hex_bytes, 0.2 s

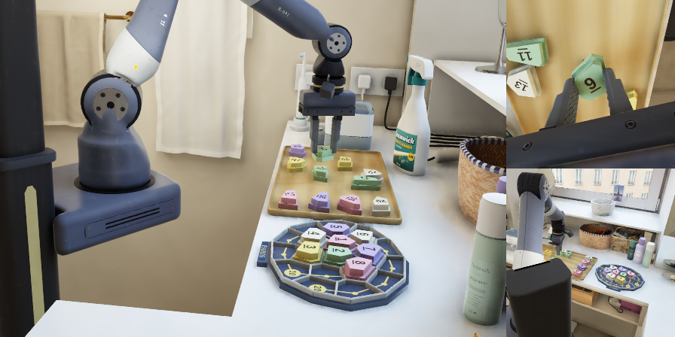R 164 328 1249, 0 100 1, -99 0 -15, 32. Base. Camera 414, 1 29 96, 100 -4 0

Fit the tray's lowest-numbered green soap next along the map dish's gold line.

A5F8977E07F880A6C4C12800800800
